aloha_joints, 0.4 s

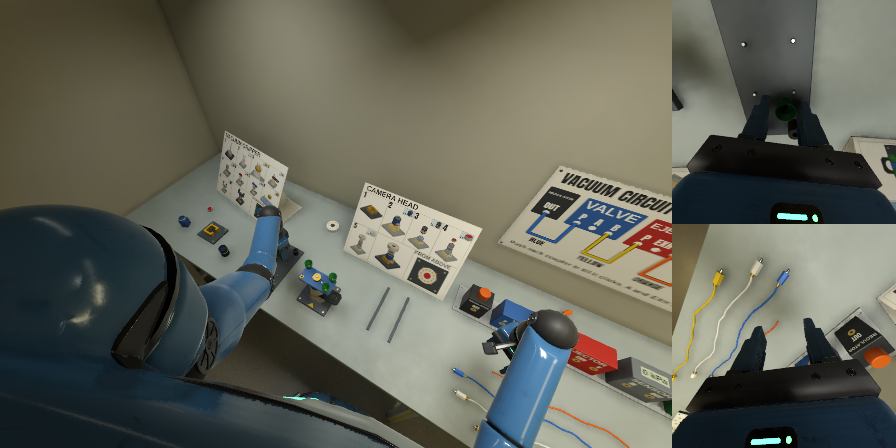R joints 10 3 110 0 -113 35, 436 -278 162, 0 0 -100, 71 70 0, 54. L joints 31 30 47 0 -78 -51, 520 484 35, -1 0 -100, 33 94 0, 39. Torso joints 845. Base. Camera 99 33 916, 57 28 -77, 44 -90 0
[0.547, 0.525, 0.828, -0.003, -1.357, -0.886, 0.42, 0.173, 0.047, 1.918, 0.000, -1.964, 0.619, 0.57, 0.845, 0.000, 0.000, 0.000]

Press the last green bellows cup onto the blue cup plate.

[0.547, 0.538, 0.780, -0.003, -1.319, -0.886, 0.42, 0.173, 0.047, 1.917, 0.000, -1.964, 0.619, 0.57, 0.845, 0.000, 0.000, 0.000]
